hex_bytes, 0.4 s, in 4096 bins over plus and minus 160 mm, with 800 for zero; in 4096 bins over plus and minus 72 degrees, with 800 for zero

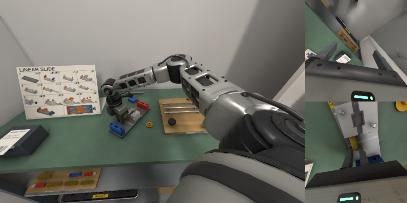R -174 413 389, 2 100 3, 81 0 -59, 19. L -451 143 12, 0 100 0, -73 0 -68, 110. Base. Head -43 36. Camera 444, 0 59 81, 100 0 0

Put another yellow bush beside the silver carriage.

83D8027EF8007DB800D70800800800800800800000800800800800800
